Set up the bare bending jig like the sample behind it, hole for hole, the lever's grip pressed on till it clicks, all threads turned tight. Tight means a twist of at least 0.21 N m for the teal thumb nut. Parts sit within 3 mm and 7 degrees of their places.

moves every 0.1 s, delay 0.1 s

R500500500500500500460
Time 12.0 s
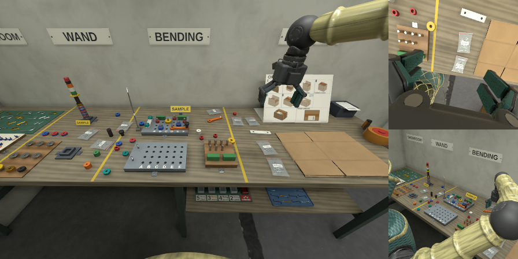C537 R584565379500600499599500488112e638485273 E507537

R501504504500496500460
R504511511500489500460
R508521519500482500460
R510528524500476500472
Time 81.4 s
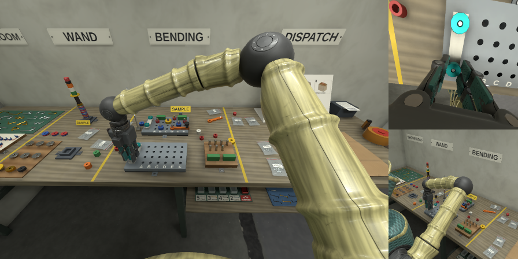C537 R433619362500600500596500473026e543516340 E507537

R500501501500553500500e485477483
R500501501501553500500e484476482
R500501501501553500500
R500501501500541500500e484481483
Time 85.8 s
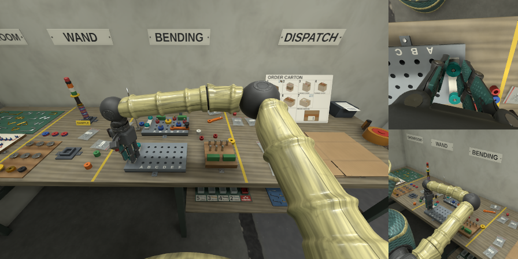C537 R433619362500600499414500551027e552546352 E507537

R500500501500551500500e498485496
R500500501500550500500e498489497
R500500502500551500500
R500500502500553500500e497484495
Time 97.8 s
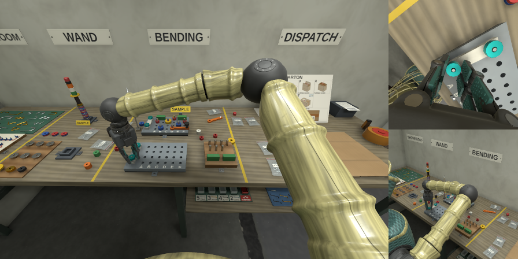C537 R433619362500600500577500563028e548531347 E507537

R499500503501537500500e496487494
R499500503501537501500
R499500503501537500500e494485493
R499500503501537500500
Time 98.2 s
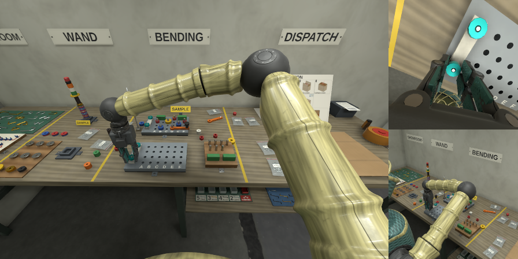C537 R433619362500600499599500511028e546525344 E507537

R500500503501536500500e493483491
R500500503501537500500
R500500502501537500500e492483490
R500500501501537500500
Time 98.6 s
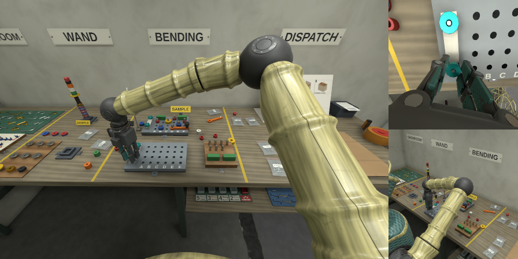C537 R433619362500600499587500450027e542516340 E507537

R500500502500533500500e492485491
R500500500500485500500e504508505
hold
R500500500500489500504
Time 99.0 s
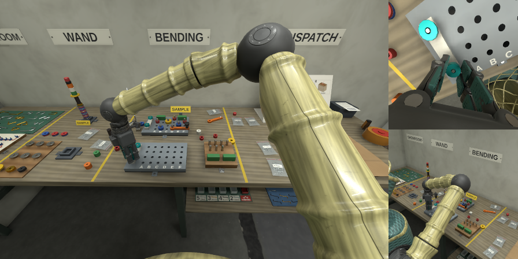C537 R433619362500600500576500435027e541515339 E507537

R500500500500498500500
hold
R500500500500507500490
R499500500500522500500e494490494
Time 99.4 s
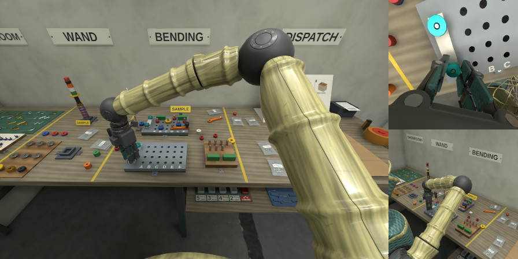C537 R433619362500600500582500442027e542516340 E507537

R499500499500526500500
R500500500500514500500
R500500500500505500500
hold
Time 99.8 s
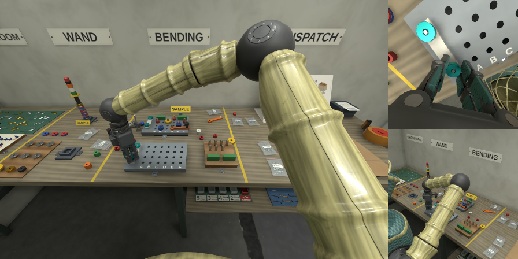C537 R433619362500600500564499424026e540512337 E507537

hold
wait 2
R499500500500501500510
R499500500500501500509
hold
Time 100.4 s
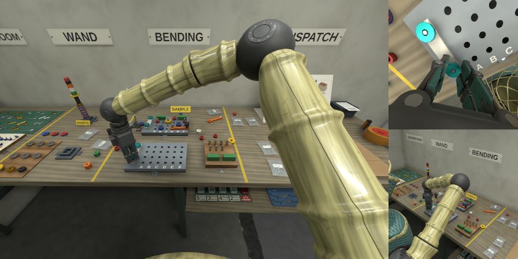C537 R433619362500600500564500423032e539512337 E507537

hold
R502494500
R504484500e508494497
R513476503500496500483e519493498
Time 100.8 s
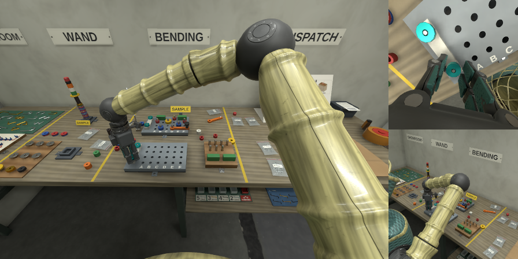C537 R433618362500600500563499422035e541511336 E507537

R527475509500487500500e534494500
R540480514500479500500e545499503
R548487516500474500500e552505505
R551493518500471500500e554510505
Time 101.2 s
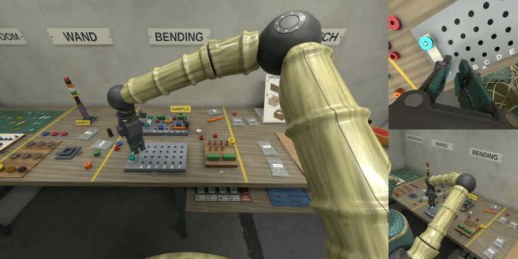C537 R446608366500600500579500439018e559510337 E507537

R552498517500470499500e553513504
R552500517500470499500e551515502
R552500518500471499500e550515500
R552500517500471499500e548516498
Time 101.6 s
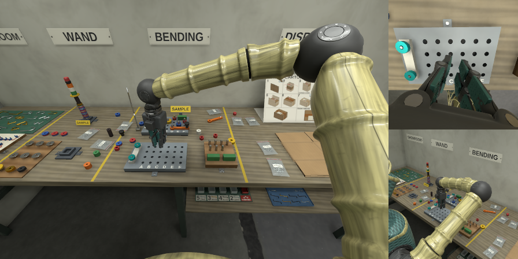C537 R470607374500600500598500480018e583516338 E507537

R551500517500471499500e547515495
R552500517500470499500e546516493
R551500517500470500500e544516492
R551501517500471499500e542516490
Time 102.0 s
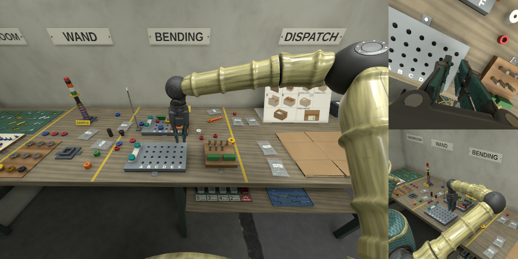C537 R490607381500600500598500519018e598521336 E507537

R549501517500472499500e538517490
R544503515500475499500e533515490
R537504513500479499500e527512491
R526505509500485499500
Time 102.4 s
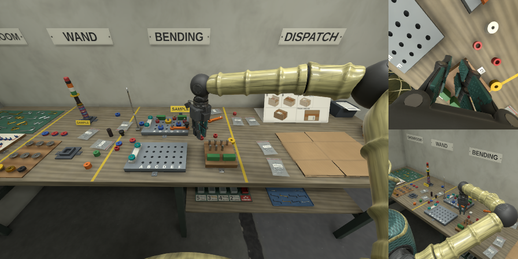C537 R514608389500600500579501561018e619530331 E507537

R516507506500492500500
R508506503501497500500
R503502501
hold
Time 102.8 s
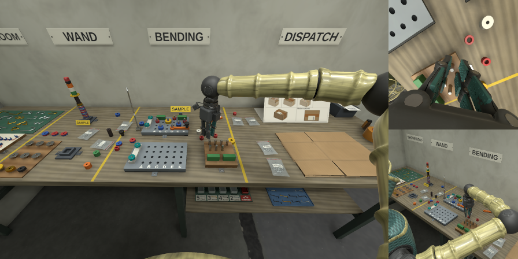C537 R520611391499600500572500570018e622532330 E507537

hold
hold
R499506500
R499512500
